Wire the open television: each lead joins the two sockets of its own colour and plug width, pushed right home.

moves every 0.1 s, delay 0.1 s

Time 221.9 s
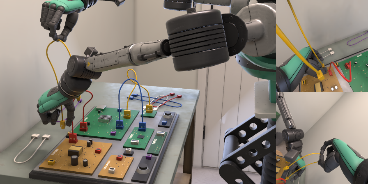C520 R449561495466587465463453420000t519540607i522552609m506545563r490543556l478542551e535543586 L451617495509594534598499479014t515474624i516433625m506457574r490460566l478461559e527544414

Lt500496500i500505500
Lt500496500i500505500
Lt500496500i500505500
Lt500496500i500505500
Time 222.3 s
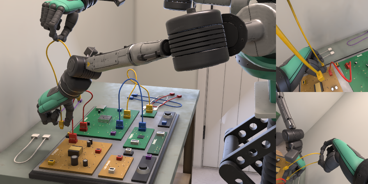C520 R449561495466587465463453420000t519540607i522552609m506545563r490543556l478542551e535543586 L451617495509594534598499478006t515469624i516439626m506457574r490460566l478461559e527544414

R501502504 L501502503t500496500i501505500e498497502
R502505509 L502504508501499501500t500496500i501505500e496499504
R503510515 L504507515502498501500t499500500i500502500e495501505
R505512518 L505510519t500496499i500505498m500500499
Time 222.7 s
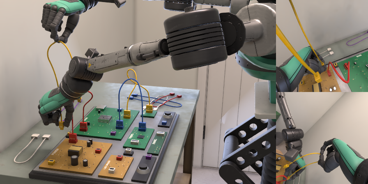C520 R450564498466587465463453420000t519540607i522552609m506545563r490543556l478542551e536544590 L452619498507593536598500480002t515467625i516442626m506457574r490460566l478461559e525544415

R504511516 L504510517501499500500t501491497i501509496m500500497r500500497l501499498
R503507511 L502507512501499501500t501486496i502514495
R502504505 L501503505i502513496m500500497r500500497l501499497
Lm500500497r500500497l501500498
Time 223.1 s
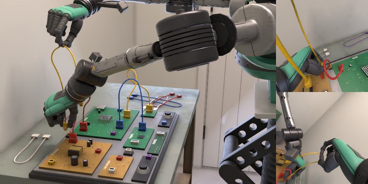C520 R451567503466587465463453420000t519540607i522552609m506545563r490543556l478542551e537546595 L453622503506593537598501481000t514466624i516444626m506457571r490460563l479460557e523546418

Lm500500497l500500498
R500499501 Lm500500497r500500497l500500498
hold
Lm500500497r500499497l500499498
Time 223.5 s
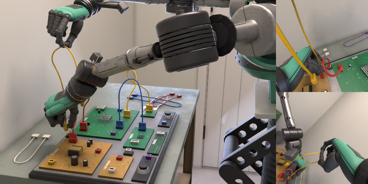C520 R451567503466587465463453420000t519540607i522552609m506545563r490543556l478542551e537546595 L453622503506593537598501481000t514466624i516444626m506456568r490460560l479460555e523546418

hold
hold
Lm500500497r500499498l500499498
hold
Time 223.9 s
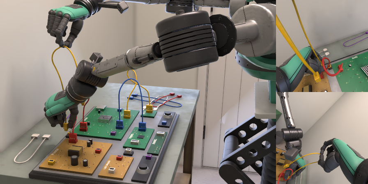C520 R451567504466587465463453420000t519540607i522552609m506545563r490543556l478542551e537546595 L453622503506593537598501481001t514466624i516444626m506456565r490459558l478459553e523546418

hold
Lm500499499r500499499l500500499
hold
hold
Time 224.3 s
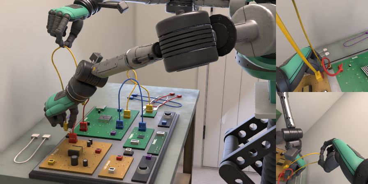C520 R451567503466587465463453420000t519540607i522552609m506545563r490543556l478542551e537546595 L453622503506593537598501481001t514466624i516444626m506455563r490458556l478458551e523546418

hold
hold
Lt502489497i502511496
Lt502496498i501503498m500499503r500502502l501502502
Lt501503500i499494500m500503506r500502507l500501504
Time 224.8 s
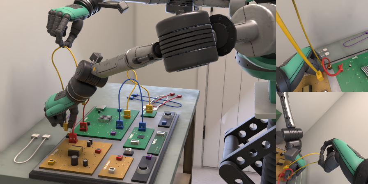C520 R451567503466587465463453420000t519540607i522552609m506545563r490543556l478542551e537546595 L453622503506593537598501481001t514466624i516444626m506455563r490458556l478459551e523546418

Lt501505500i499492500m500501506r500502509l501502505
Lt501506501i499492500
Lm500500502r500500504l500500502
Lt501504500i500498500m500500502l500500502
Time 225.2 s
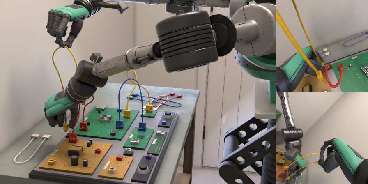C520 R451567503466587465463453420000t519540607i522552609m506545563r490543556l478542551e537546595 L453622503506593537598501481009t515470624i515436625m506456570r490460565l479461556e523546418

Lm500500502
Lm500500502l501501502
L500499499m500500502l500500502
L500499498m500500502l500500502
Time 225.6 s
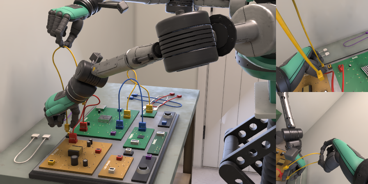C520 R451567503466587465463453420000t519540607i522552609m506545563r490543556l478542551e537546595 L453622503506593537598501481012t515473624i515435626m507457572r490460566l479461558e523546418

L500499498t501500500m500500502l500500501
L500499499
hold
Lt500499501
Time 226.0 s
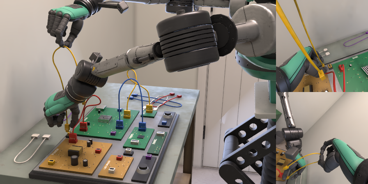C520 R451567504466587465463453420000t519540607i522552609m506545563r490543556l478542551e537546595 L453622503506593537598501481012t516473624i515435626m507457574r490460566l479461560e523546417

hold
hold
Lt499499500
hold
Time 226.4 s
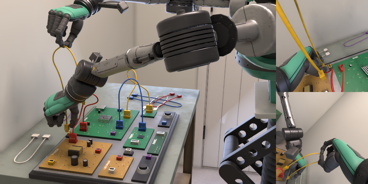C520 R451567504466587465463453420000t519540607i522552609m506545563r490543556l478542551e537546595 L453621503506593537598501481010t516471625i515435626m507457574r490460566l479461560e523546417

Lt499497500i500501500
L501502498498499500500t499493500i500505500
L502503497496498501500
L502503498t500493500i500506500
Lt500494499i501506500
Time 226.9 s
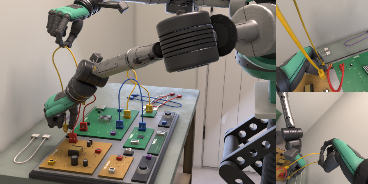C520 R451567503466587465463453420000t519540607i522552609m506545563r490543556l478542551e537546595 L454622502505594534598501483002t515465625i516439626m507457574r490460566l479461560e523546418

Lt500498499i500502499
Lt500492498i501508498m500500499r500500499l500500499
R501500502 L500499502501500500500t501488496i502512496m500500497r500500497l501500497
R501500504 L500497504503501499500t501485496i502514496
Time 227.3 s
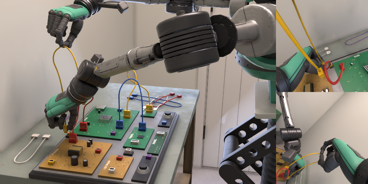C520 R451567504466587465463453420000t519540607i522552609m506545563r490543556l478542551e538547595 L454623502505594534598501483000t515464625i516440626m507457574r490460566l478461559e523546418

R501500504 L500497504503501498500t501486495m500500497r500500497
R501499502 Lm500500497r500500497l501499497
Lm500500497
Lm500500497r500500497
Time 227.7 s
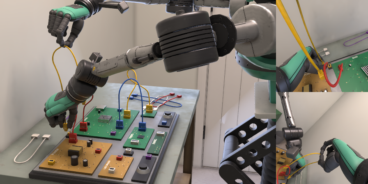C520 R451567505466587465463453420000t519540607i522552609m506545563r490543556l478542551e538547596 L454622503507593537598500482000t515462625i516441626m507457570r491460562l479461555e523546418

Lm500500497r500500497l500500498
hold
Lm500500497r499499497l500500498
R502501504 L502500504501500501500
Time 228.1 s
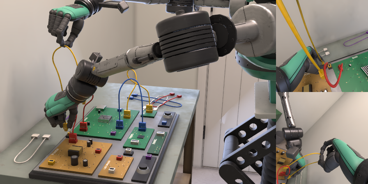C520 R451567505466587465463453420000t519540607i522552609m506545563r490543556l478542551e538547596 L454622503507593537598500482000t515462625i516441626m507456567r491460559l479460553e523546418

R504502508 L505501509
R506502512 L506501511502499501500m500499498r500499499l500499499
R506502512 L506502511502499502500
R504505508 L504505507
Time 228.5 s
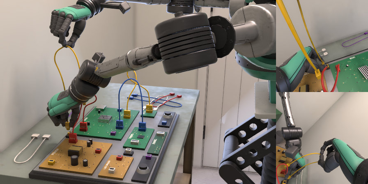C520 R453568508466587465463453420000t519540607i522552609m506545563r490543556l478542551e540548601 L455622506505592539598502483000t515462624i516441626m507456564r490459557l479460552e523547418

R502508502e500501502 L502507503m500499499r500499499l500499499
R500508500 L500508500
R500505500 L500507499
R500503501 L501505499
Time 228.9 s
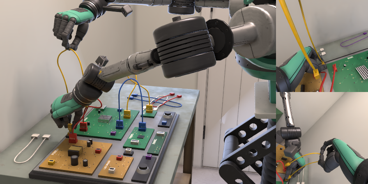C520 R454571510466587465463453420000t519540607i522552609m506545563r490543556l478542551e540548602 L456625508504592539598503483000t515462624i516441626m507455563r490458556l478458551e522549419

hold
hold
L500503499500499499500
hold
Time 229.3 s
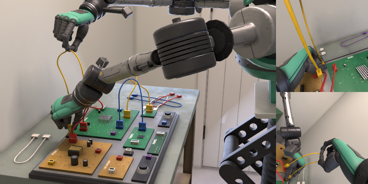C520 R454572510466587465463453420000t519540607i522552609m506545563r490543556l478542551e540549602 L456625508504592539598503483000t515462624i516441626m507454563r490458556l478458551e522549419

hold
hold
L501505499t502484495i503517494m500501500r499499500l500500501
L501508498t503475490i505525489m500501501
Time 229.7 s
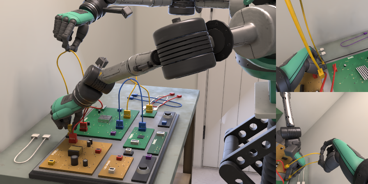C520 R454572510466587465463453420000t519540607i522552609m506545563r490543556l478542551e540549602 L456626508504592540599503483000t515462624i516441626m507454563r490458556l478458551e522549419

L501510497t503470486i506530485
L502511496t503470486
Li506530485m500500499
Ll501500499
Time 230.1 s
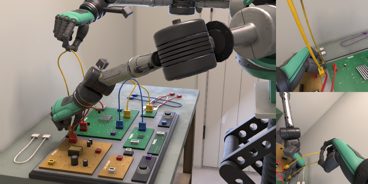C520 R454571510466587465463453420000t519540607i522552609m506545563r490543556l478542551e540549602 L456626508504592540599503483000t516461624i516441626m507455564r489457556l478458551e522550419

L501509498499500499500
hold
L501508498
L501505499t501479491i504522490m500500502r500500502l500501501e499496501
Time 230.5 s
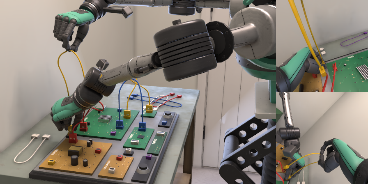C520 R454571510466587465463453420000t519540607i522552609m506545563r490543556l478542551e540549602 L456626508504592540598504483000t517461624i516441626m507455563r489457556l478458551e522550419

L501502500t499496497i501507497m499501507r501502506l501502505
L501501500t499507500i500497500l501502508
L501501499t499509500i500495500m499501509r500502507
L499496499499502499500t499509501i499495500r500501505
